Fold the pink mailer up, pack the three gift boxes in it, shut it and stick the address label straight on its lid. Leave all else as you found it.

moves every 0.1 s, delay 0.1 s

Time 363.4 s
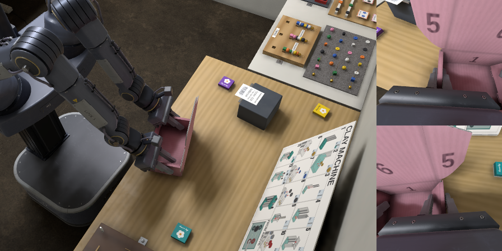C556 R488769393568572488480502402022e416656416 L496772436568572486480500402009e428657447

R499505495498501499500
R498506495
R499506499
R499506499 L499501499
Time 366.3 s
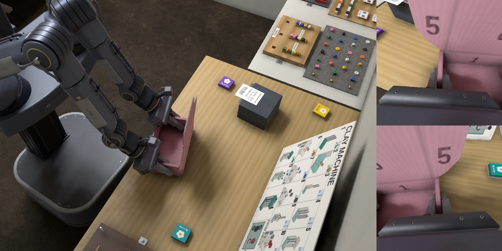C556 R488769392569571485479500402012e417657416 L496772436568571486480500402009e428657447

hold
hold
R500504501
R500510501
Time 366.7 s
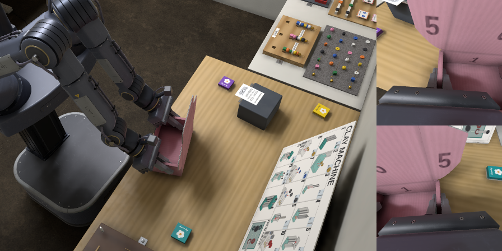C556 R488769392569571485479500402009e417656416 L496772436569571485479500402009e428657447

R499514501
R499518500501501499510
R499519500501501499503
R499519500500501500500
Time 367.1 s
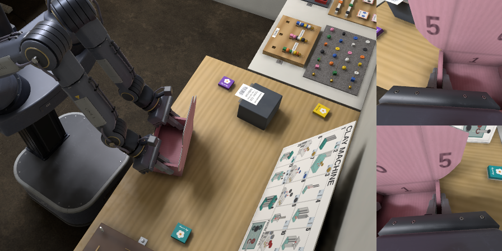C556 R488769392570570485479500402009e417658415 L496772436568572486480500402009e428657447

hold
hold
hold
hold
hold
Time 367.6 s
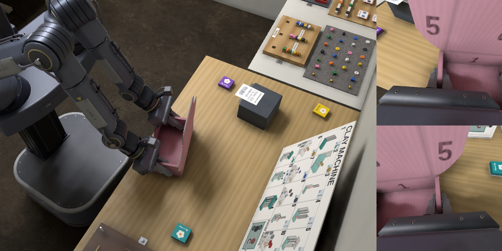C556 R487772392568572485479500402012e418659416 L496772436568572486480500402009e428657447

R502508500500500498496
R502509500
R502510500
hold
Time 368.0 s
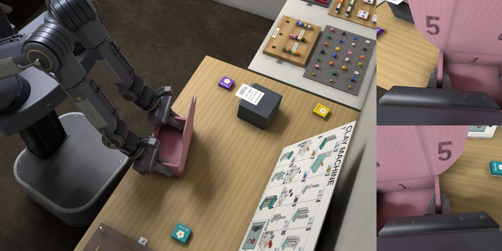C556 R487772392568572485479500402009e418659415 L496772436568572486480500402009e428657447

hold
R502511500
hold
hold
hold
R500500500500500500500
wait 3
